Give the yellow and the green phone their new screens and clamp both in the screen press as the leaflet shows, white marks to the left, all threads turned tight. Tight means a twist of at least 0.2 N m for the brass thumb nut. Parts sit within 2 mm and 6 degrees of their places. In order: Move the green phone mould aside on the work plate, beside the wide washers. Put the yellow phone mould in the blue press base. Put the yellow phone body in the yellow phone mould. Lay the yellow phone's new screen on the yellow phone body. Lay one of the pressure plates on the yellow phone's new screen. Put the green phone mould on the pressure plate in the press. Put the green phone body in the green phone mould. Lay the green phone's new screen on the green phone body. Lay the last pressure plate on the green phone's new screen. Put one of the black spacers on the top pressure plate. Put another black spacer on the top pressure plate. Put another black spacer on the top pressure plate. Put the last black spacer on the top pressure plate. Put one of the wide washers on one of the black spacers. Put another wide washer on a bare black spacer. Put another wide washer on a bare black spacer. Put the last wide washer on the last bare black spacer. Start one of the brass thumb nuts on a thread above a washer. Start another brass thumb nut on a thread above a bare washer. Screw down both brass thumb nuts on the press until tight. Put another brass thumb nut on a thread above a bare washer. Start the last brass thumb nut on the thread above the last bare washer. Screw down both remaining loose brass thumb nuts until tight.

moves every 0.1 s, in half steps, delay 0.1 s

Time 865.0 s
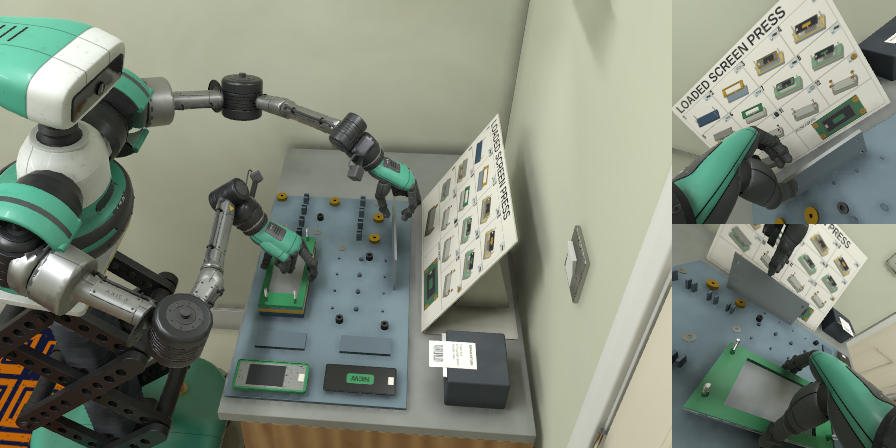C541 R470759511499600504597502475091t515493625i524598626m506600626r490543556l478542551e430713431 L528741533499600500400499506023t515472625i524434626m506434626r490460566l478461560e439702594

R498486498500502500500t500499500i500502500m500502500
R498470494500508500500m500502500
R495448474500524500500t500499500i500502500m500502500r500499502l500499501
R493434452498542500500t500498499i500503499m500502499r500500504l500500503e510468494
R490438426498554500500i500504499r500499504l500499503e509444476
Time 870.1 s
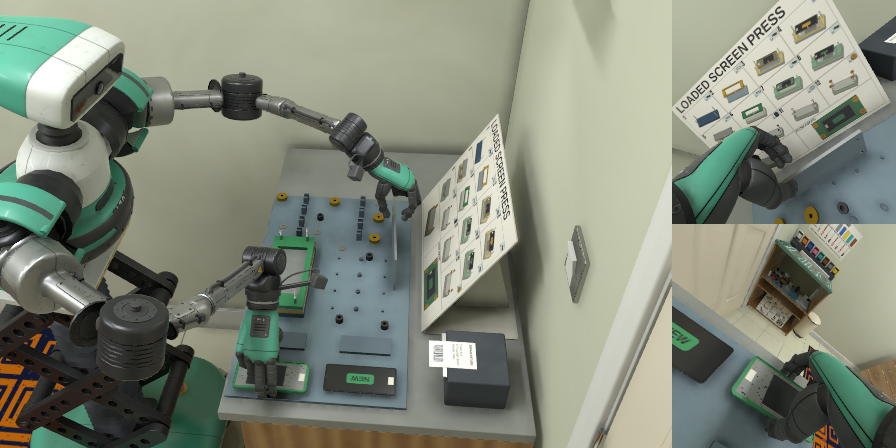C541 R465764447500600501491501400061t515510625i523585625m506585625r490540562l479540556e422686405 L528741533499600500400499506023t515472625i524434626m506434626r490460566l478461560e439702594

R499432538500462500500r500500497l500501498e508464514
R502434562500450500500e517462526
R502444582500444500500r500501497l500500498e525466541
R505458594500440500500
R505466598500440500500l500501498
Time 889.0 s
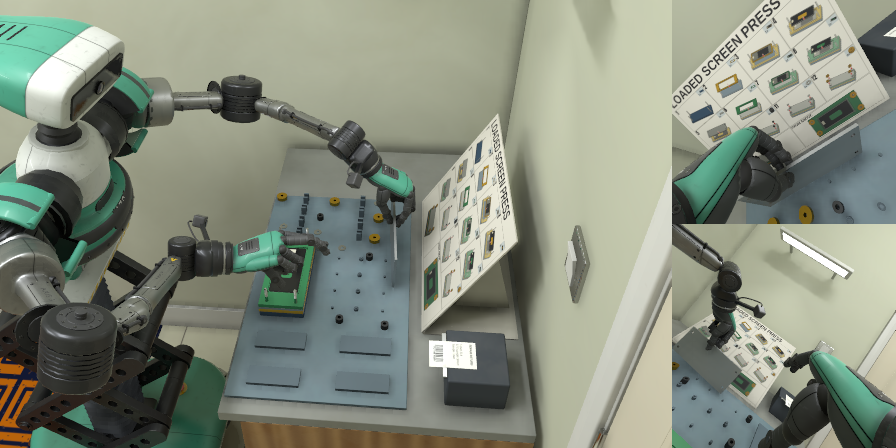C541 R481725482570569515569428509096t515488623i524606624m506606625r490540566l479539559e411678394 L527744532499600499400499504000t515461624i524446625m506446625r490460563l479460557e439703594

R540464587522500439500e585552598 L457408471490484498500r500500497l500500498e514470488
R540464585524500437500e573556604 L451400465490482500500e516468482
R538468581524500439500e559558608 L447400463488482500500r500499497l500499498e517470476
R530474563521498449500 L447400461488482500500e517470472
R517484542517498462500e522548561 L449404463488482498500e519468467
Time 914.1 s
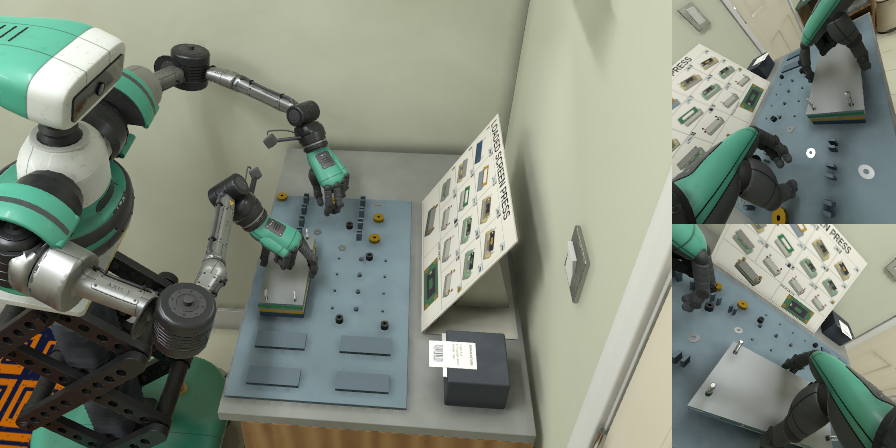C541 R469757512499600502597501476093t515494624i524600626m506603626r490543556l478541551e432708432 L489757560499600499443500583023t515472624i523434625m506434625r490460566l478461560e404700627

R516476488t500498500i500502500m500502500
R531472477t500497499i500502499m500501500r500498504l500499502
R547478465t500497499r500499503l500498505
R555488461i500502499r500498507
R549494465
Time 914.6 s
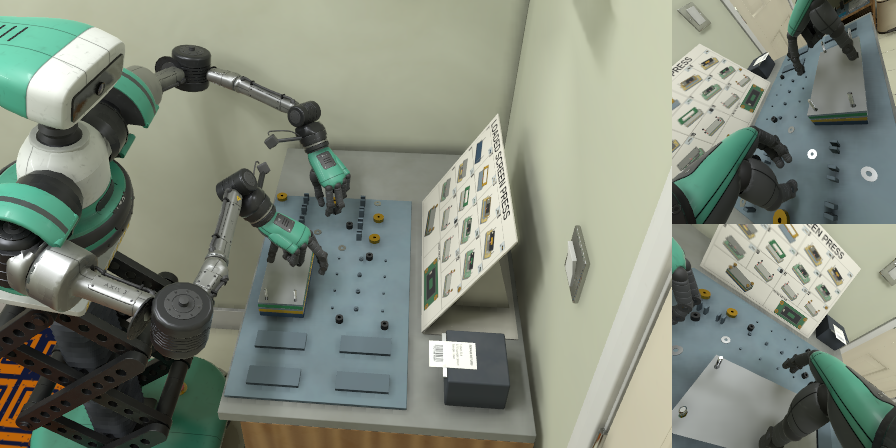C541 R476751507499600501597501476096t515491624i524603625m506605626r490542559l478540553e432705428 L490757560499600499443500582023t515472624i523434625m506434625r490460566l478461560e405701627

R535496475r500500504l501500502e498490488
R516500488r500500502
R502500496r500500502l500500502
Rl500500502
hold
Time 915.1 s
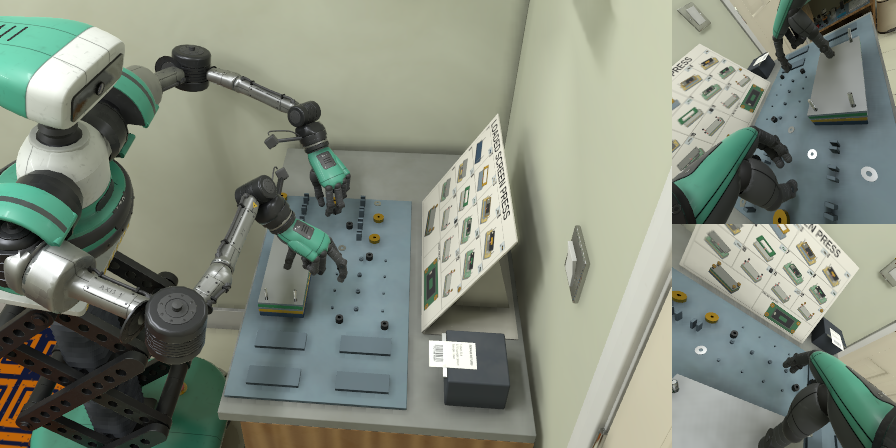C541 R484750502499600501597501476096t515489623i524604624m506605626r490541565l478539558e431703425 L490757560499600499443500582023t515472624i523434625m506434625r490460566l478461560e405701627

R498502500r500499501
Rl500500501
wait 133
R510500492500486500500t500506501i500494501m500498500 L504500498500514498500
R525502479500468500500t500512501i500488501m500493500 L514498494500532500500
R551504461500450500500t500515501i500485501m500489500 L528496487500550500500
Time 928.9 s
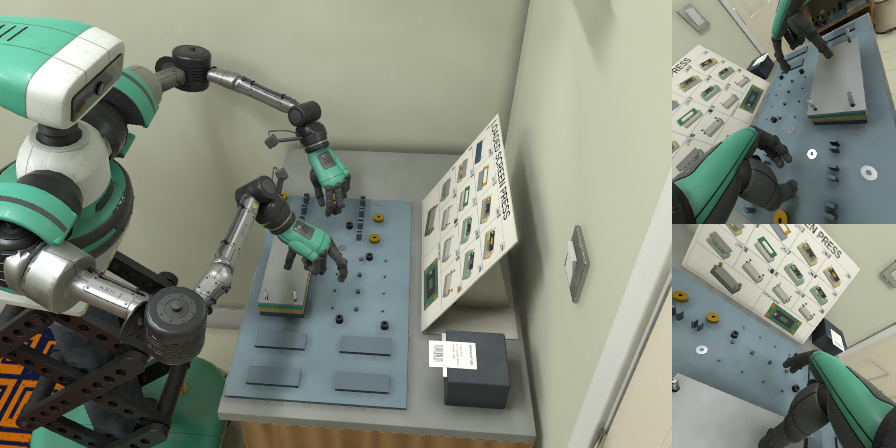C541 R485750501499600501598501480096t515490624i524603625m506605626r490540566l478539560e431703424 L490757560499600499447500585023t515472624i523434625m506434625r490460566l478461560e405701626

R573506446500438500500t500512500i500488500m500489500 L540496483500564500500e590536434
R586506438502434500500t500511500i500488500m500489500 L543498479500570500500
R590508436502434498500t500513500i500489500m500489500e492492482 L541500479500568498500
R584512438502434498500t500513500i500488500m500488500 L530504485500556498500
R579516444502436498500t500511500i500488500m500488500 L518506492500540500500
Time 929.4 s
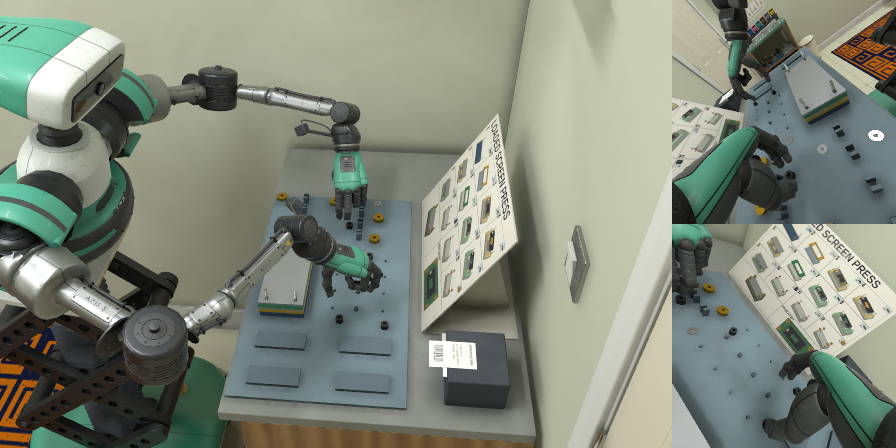C541 R504752488498600500594502533060t515511625i524582626m506588626r490540566l478539560e426701413 L500757555499600499499501600023t515472624i523434625m506434625r490460566l478461560e424708612

R559520456502446496500t500509500i500488500m500488500 L506506496502522500500
R539522471502458496500t500509500i500494500m500487500
R518516486502474498500t500499500i499499500m500498500
R502506496t501507498i499494499m500496498r500501499l501500499
Rt500502500i500498500m500496500r500501500l501500500
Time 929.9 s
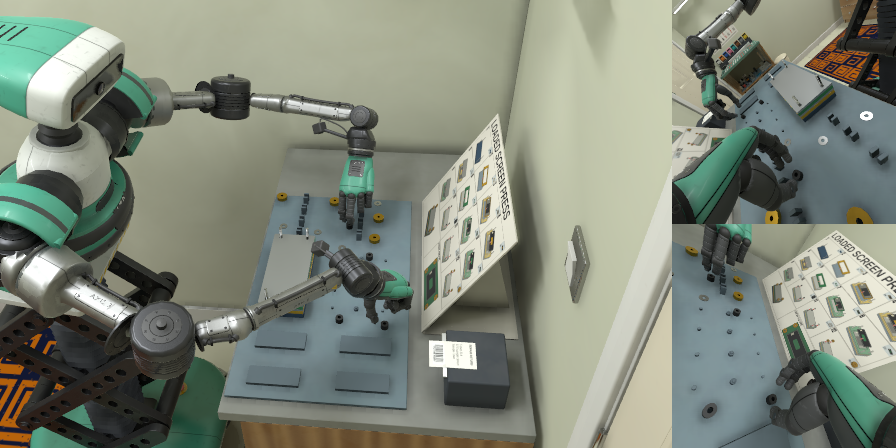C541 R519757478499600501571500570032t515523625i524569626m506571626r490540566l478539560e428703418 L503758554499600499519501598023t515472624i523434625m506434625r490460566l478461560e430708604

Rt501507499i500497499m500495499
Rt501512497i499495498m500493498r500500498l500500498 L496500500
Rt500499500i500501500m500499500r500499500l500499500
R496500500t500503500i500498500m500498500r500500499l500500499
Rt499493502i501504501m500502501r500500501l500500501
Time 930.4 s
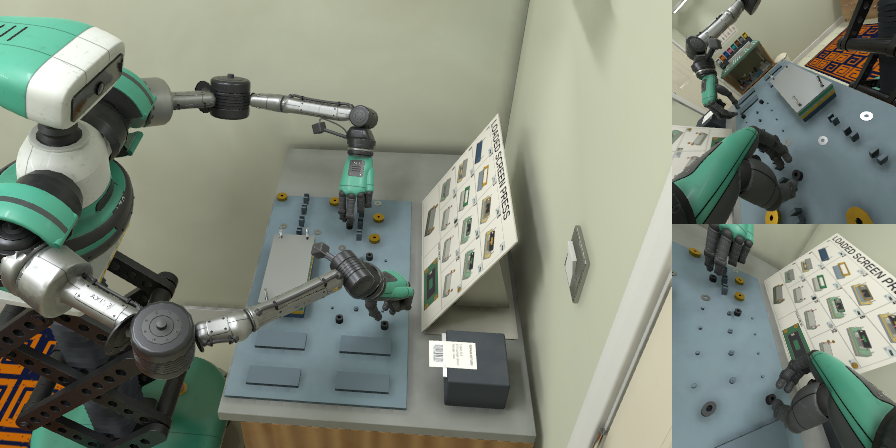C541 R519757478499600501571500570015t516534622i523563624m506564624r490540565l479539558e428703417 L503758554499600500519501598023t515472624i523434625m506434625r490460566l478461560e430708604

Rl500500501
hold
hold
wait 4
R496506500 L496506500
R496512500 L496512500
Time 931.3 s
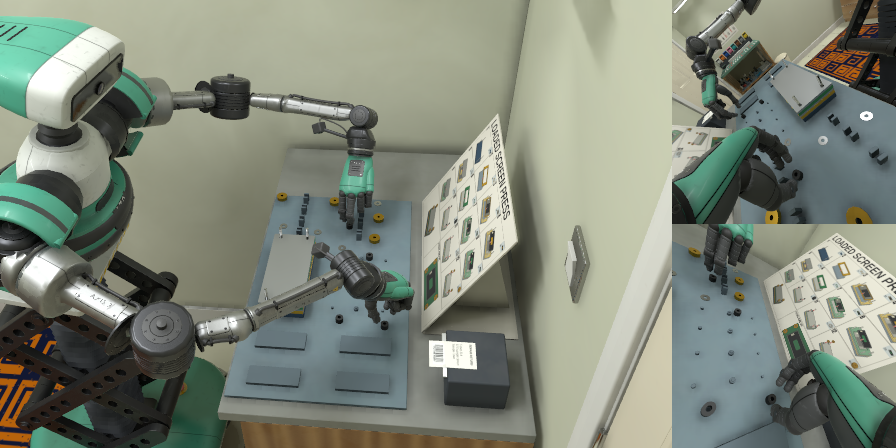C541 R519757478499600501571500570025t515527624i524566625m506566625r490540566l479539560e428703417 L503757554499600500519501598023t515472624i523434625m506434625r490460566l478461560e430708604

R496518500 L494518498
R496524500 L494524498
R496526500 L494526498
R496524500 L496526500
R494518500 L496518500
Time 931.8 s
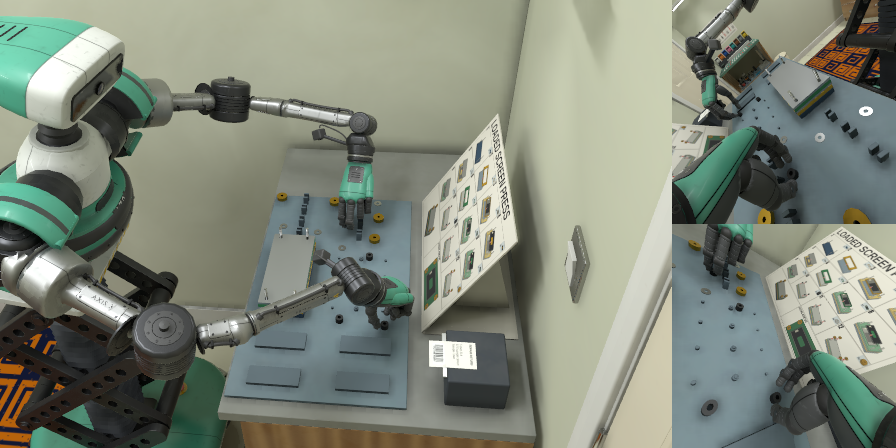C541 R519762478499600501571500570025t515527624i524566625m506566625r490540566l479539560e428706419 L503762554499600500519501598023t515472624i523434625m506434625r490460566l478461560e430710604

R494512500 L496512500
hold
hold
hold
Rt500506500i500496500m500496500 Lt500496500i500504500m500505500
hold
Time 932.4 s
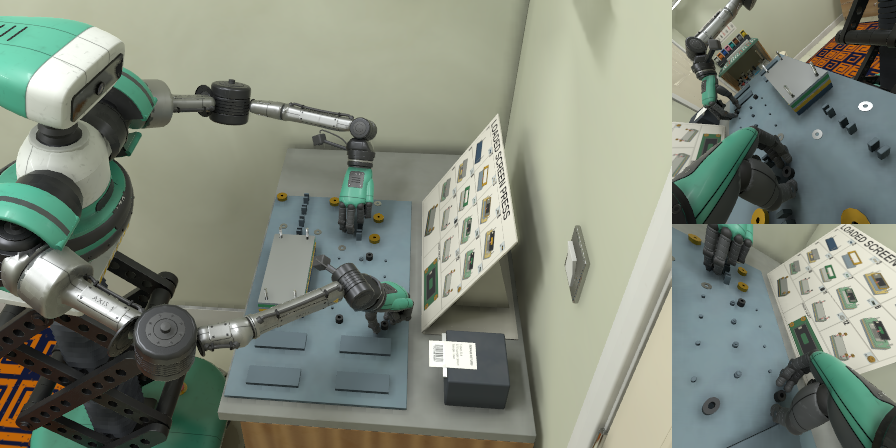C541 R519765478499600501571500570024t515527624i524566625m506566625r490540566l479539560e428707419 L503765554499600499519501598023t515472624i523434625m506434625r490460566l478461560e430711603

Ri500496500m500496500 Lt500496500i500504500m500505500
Rt500504500i500496500m500496500 Lt500496500i500505500m500505500
Rt500504500i500496500m500496500 Lm500505500
Rt500504500i500496500m500496500 Lt500497500i500505500m500505500
Rt500499500i500496500m500501500 Lt500501500i500505500m500500499
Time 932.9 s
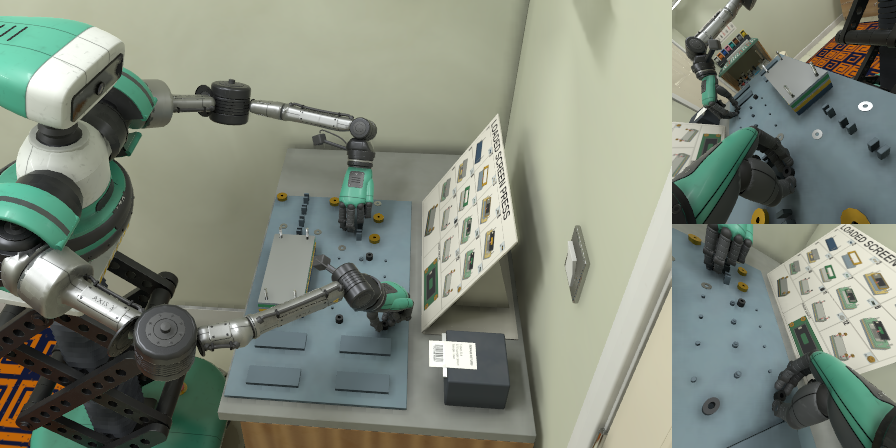C541 R519765478499600501571500570012t515534625i524560625m506561625r490540566l479539560e428707419 L503765554499600499519501598011t515467624i524441625m506441626r490460566l478461560e430711603

R494498500i500496500 L494498500t500498499i500501499m500501499
R492488500t500503499i499500500m500499499 L492488498t500492498i499502499m500503499r500500498l501500498
R484474502t501509498i499500499m500496499r500500499l500500499 L488476492t500493498i500500499m500503499r500500497
R458454507t500507498r500500497l500500498e496482482 L473456479498498500500t500496499m500502499l501500497
R430444512t500505499i500499499l501500497e485476460 L455442461498494500500t500496499i500502499m500503499r500500497
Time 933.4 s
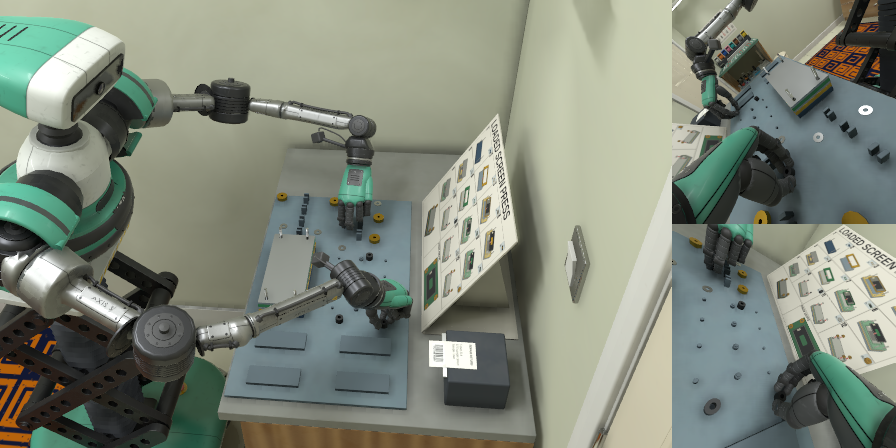C541 R518762478499600501571500570010t515535624i523558625m506561625r490540565l479539559e427706418 L502763553499600500518501598009t515466624i524442625m506442625r490460564l479461558e430710604

R410444514i500498500r500500497e477480455 L441434450500494500500l500500498
R396454517l500501498e471486455 L435438446500494500500r500499498l500499498
R392458519500500500500t500504499i500498500m500496499r499501498l500501498e471486459 L434442442500492500500t501494499r500499498
R390466519t500506498m500496498r499501498 L432452442498490500500t501493498i499503499m500504498r500499498l500499498e498488508
R390468519t500507498i499497499m500495498r500501498l500501498 L445470451r500499498l500499498
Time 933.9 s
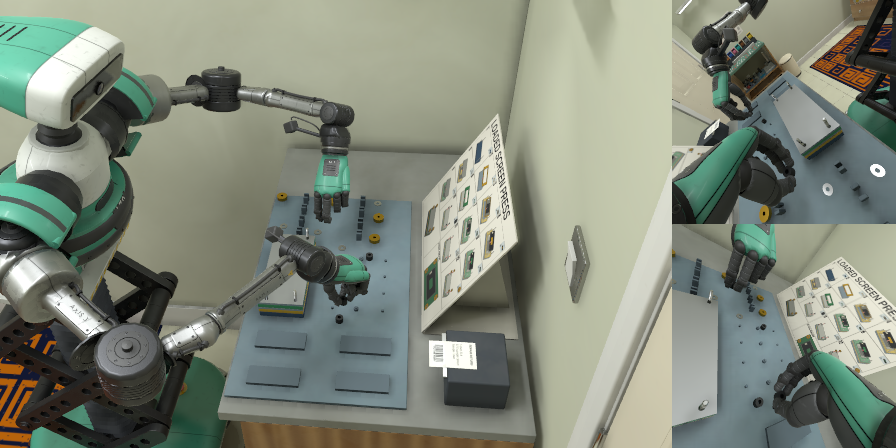C541 R496749482501600501572499570008t515536624i524557625m506560625r490540561l479540556e418700402 L488747540499600500513500599009t515467624i524442625m506443625r490459561l479460555e424707612

R388470519r500501498l500501498 L459488467r500499498
R388478519r500501498 L478500483l500499498
R392486519i500498499r500501498l500501498
R412498516
R436506512e494500496
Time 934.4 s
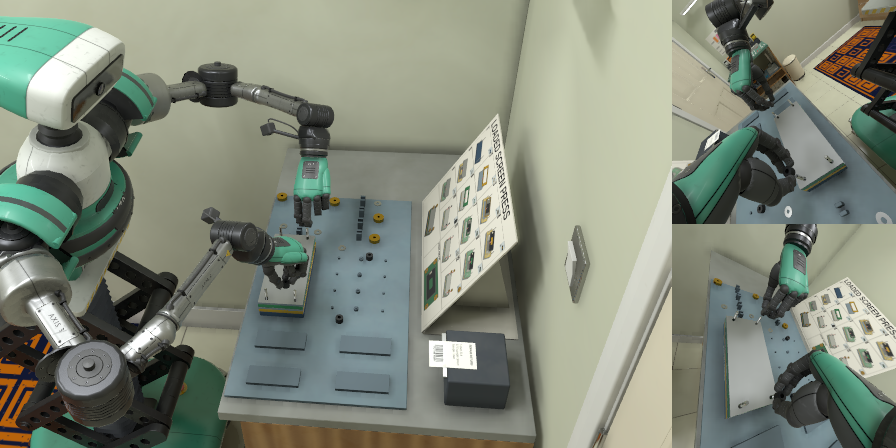C541 R468742487501600501572499570008t515536624i523557625m506560625r490542558l478541553e409698393 L479742532499600499510501599009t516466624i524442625m507443625r490458558l478459552e423705614

R464508507
hold
hold
hold
hold
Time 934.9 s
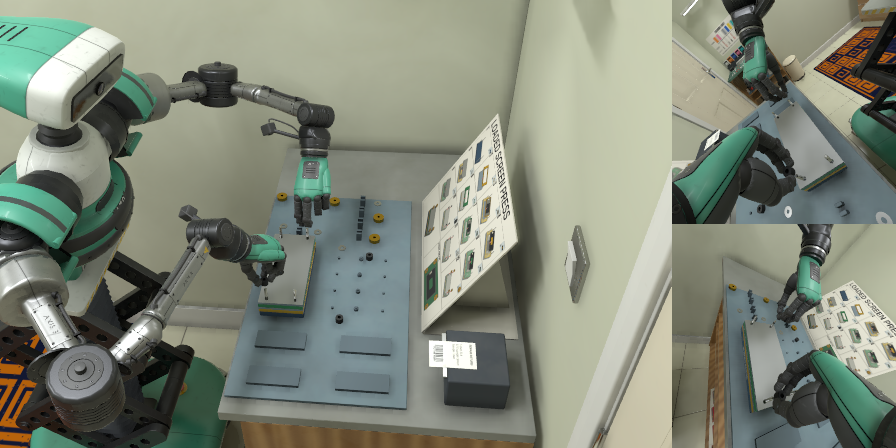C541 R459742488500600501571500570008t515536624i524557625m506560625r490542558l478542552e407697392 L479743532499600499510502599009t516466624i524442625m507443625r490458558l478458552e423705614

hold
R496502500
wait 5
R498502502
hold
hold
hold
R498506500 L496506502
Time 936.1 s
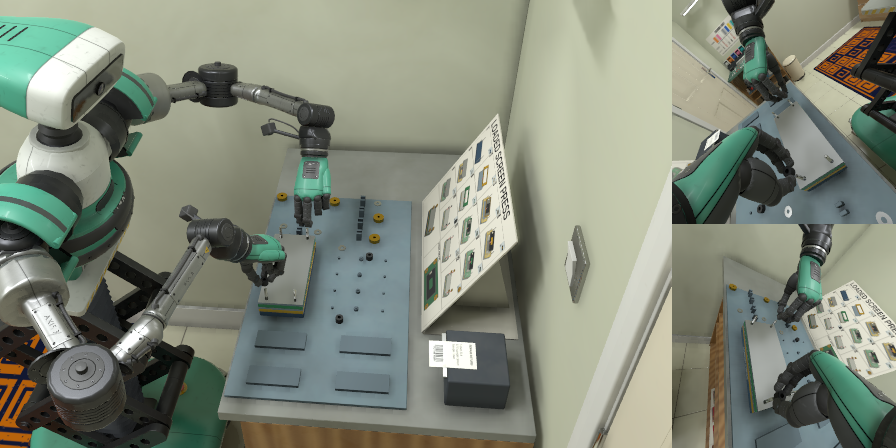C541 R459743489500600501571500570008t515536624i524557625m506560625r490542558l478542552e407697392 L479743532499600499510502599009t516466624i524442625m507443625r490458558l478458552e423705614

R498512500 L496510502
R498516502 L498516502
R498518502 L498518502
R498516502 L498518500
R496516500 L496516500
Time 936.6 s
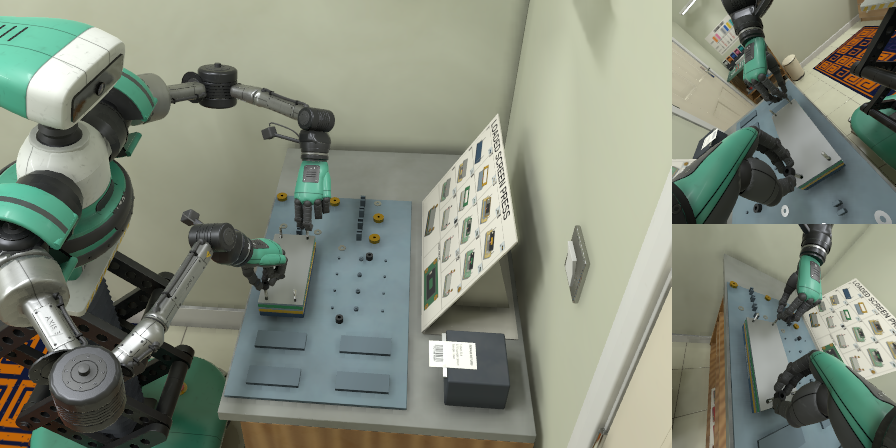C541 R460746489499600501571500570008t515536624i524557625m506560625r490542558l478542552e407699392 L479746533499600499510502599009t516466624i524442625m507443625r490458558l478458552e422706614

R496520500 L496520500
R496524500t499507498i500499500m500494497 L496524500
R498528500 L498528500
R498528500 L498528500
R496522500 L496522500
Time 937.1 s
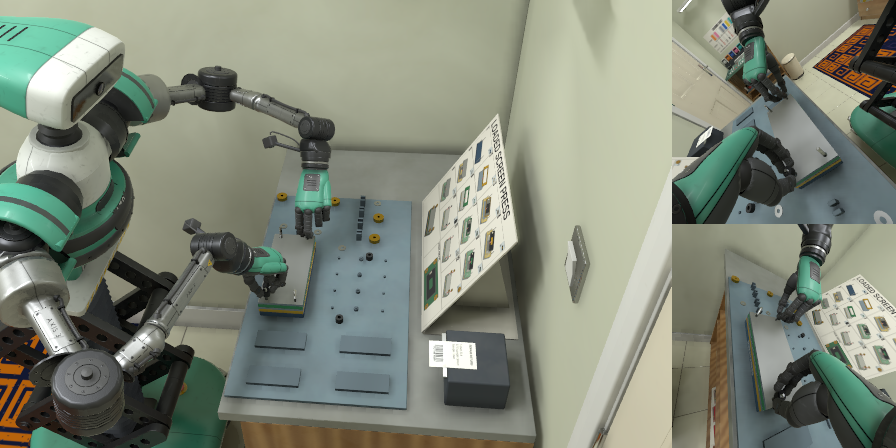C541 R459752489499600501571500570008t515536624i524557625m506560625r490542558l478542552e407701392 L479752533499600499510502599009t516466624i524442625m507443625r490458558l478458552e421708614

R496514500t499506498m500495498 L496514502
R498508500t499505499i499500500l501499501 L496508502
Rr500500501 Lm499505498r500499499
Rm499496499
Rl500500501
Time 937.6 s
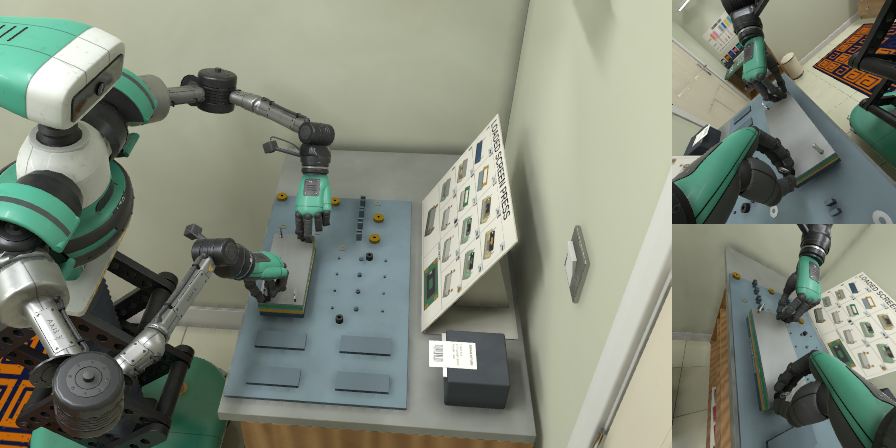C541 R459754489500600501571500570009t515535625i523557625m507560625r490542558l479541553e406703392 L479754533499600499510502599008t516466624i524442625m506443625r490458558l478458552e421709614

hold
hold
Rt500507498i500499500m500495498
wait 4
L498502502
hold
Ri500498499l500500499 Lt499494499
hold
hold
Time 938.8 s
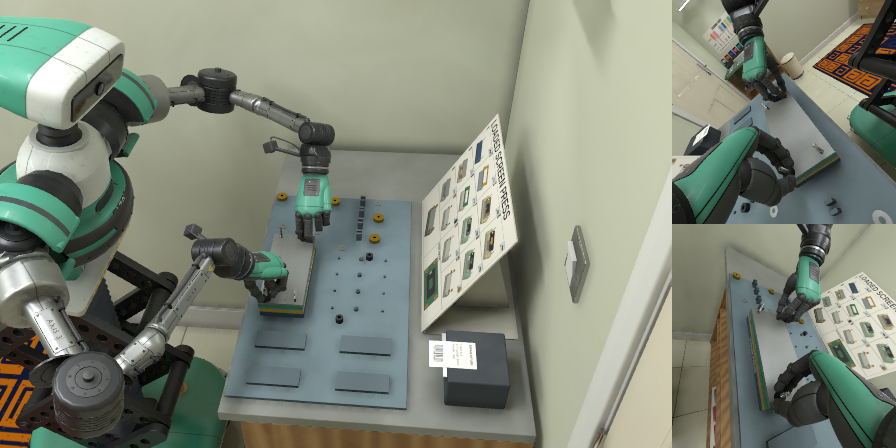C541 R459754489500600501571500570009t515535625i524557625m506560625r490542559l478541553e406703392 L479754533499600498510502599008t516466624i524442625m506444625r490457557l478458552e421709614

Rt500504499i500499500m500497499 L498502500502500500500t500497499i500501500m500502499
Rt499500500i500500501m500499500l500500501 Lt501500500i500499500m500501500
Rt500499500i500501500m500501500 Lt500501500m500499500
R498500502t500498500i500502500m500502500 L498500502t500502500i500498500m500498500
R496490502t500498500i500503500m500503500 L498492502t500502500i500498500m500497500
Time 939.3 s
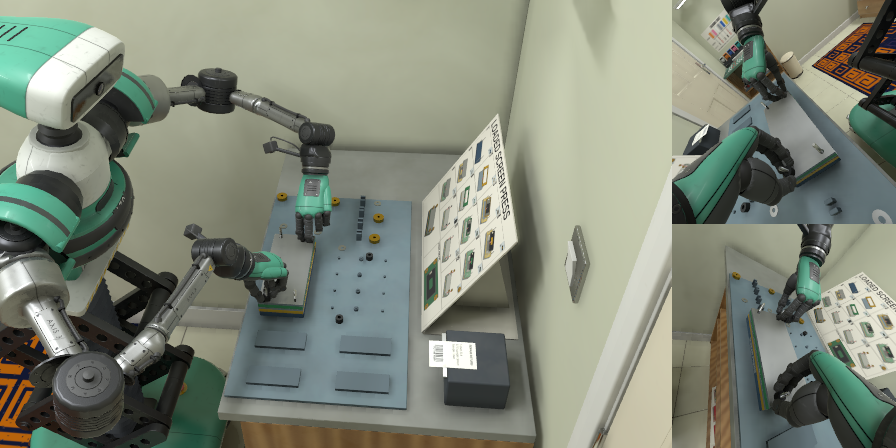C541 R459754489500600501571500570010t515534625i524558626m506560626r490542559l478541553e407703392 L479754533499600499510501599010t516467625i524441625m506443625r490457557l478458552e421709614

R498478500t500497500i500504500m500503500 L498480500498498500500t500503500i500497500m500497500
R506460498t500493500i500507500m500506500r500500502l500500502 L502470498498494500500t500504500i500495500m500493500r500502502l500501502
R518450498t500495500m500503500 L514470498500486500500r500502504l501503503
R548460493l500500503e526480517 L540486493500472500500r500503504l501502504
R578480488t500499499r500500502e533486523 L568504488500458500500m501498500r500500506l500500502
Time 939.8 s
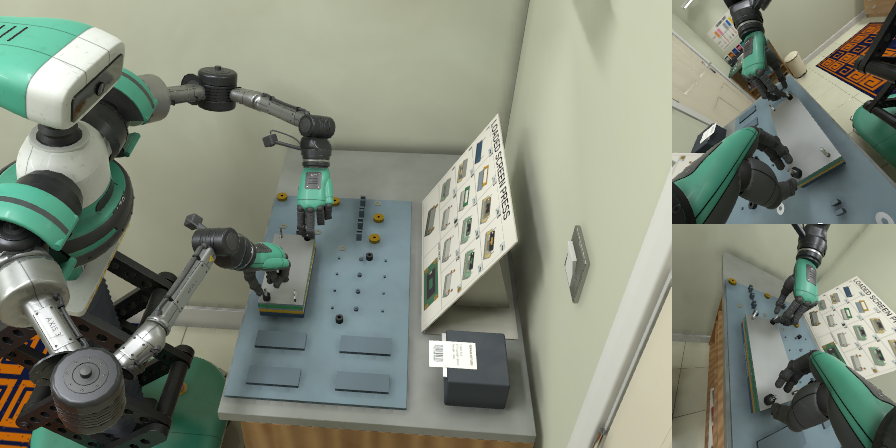C541 R461746488500600501571500570023t515528625i524565625m506566625r490542560l478541555e408700393 L481749533499600499505501600021t516471625i524435625m506436625r490459559l478460554e422708614

R596504483 L584518486500454500500i500499500r500500504l500500502
R600526481r499500502l500500501 L592524484502452498500t499501500r500499503l500500502
R598544483r499500502 L592528484502450498500r500500502e546508443
R588554484 L586528484500452498500l500500502e542506443
R564554488r500500502l501500501 L566526488500458498500
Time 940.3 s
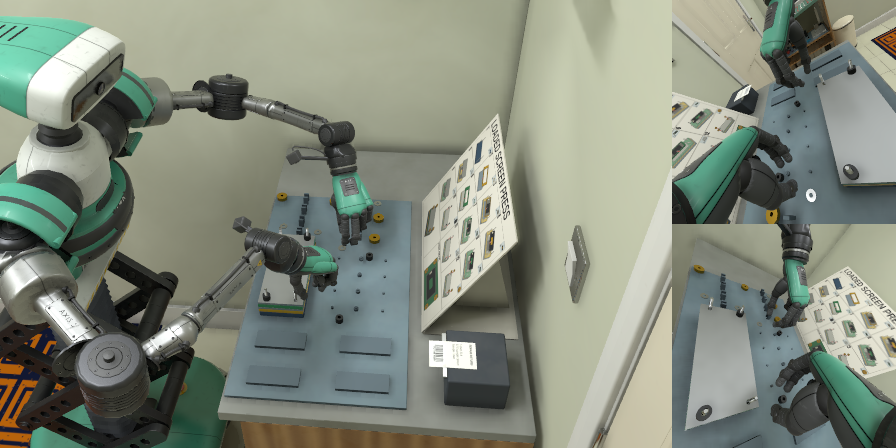C541 R486748484499600501571500570024t515527624i524566625m506566626r490542563l478541557e415699399 L503753529498600499465500594024t515472624i524434625m507434625r490460565l478461557e430709605

R538546493 L544524491500468498500l500500502
R516528498r500499501l501499501 L520514495500482496500
R502510498
Rr500499501 L496500500500498498500
Rl500499501
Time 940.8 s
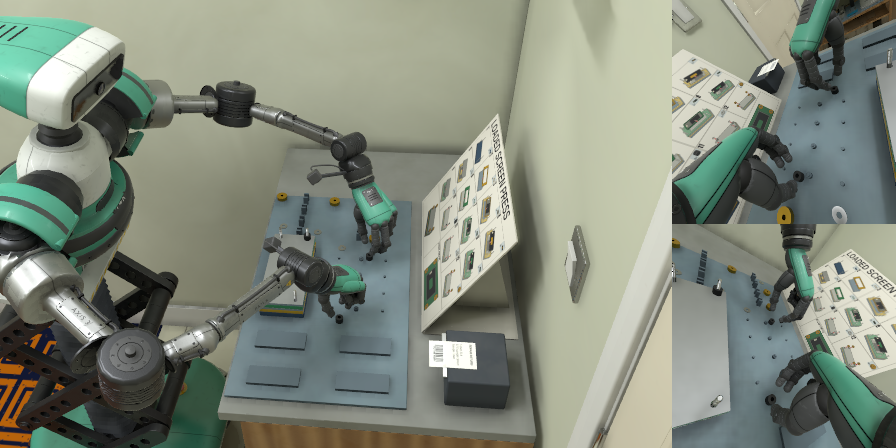C541 R497757483499600501571500570025t515527624i524566625m506566626r490541565l479540559e419703404 L514758527499600499444500583024t515473624i524434625m507434625r490460566l478461560e433710600

L496502500
Rr500499501
hold
hold
R496506500 L496504500
R496512500 L496510500
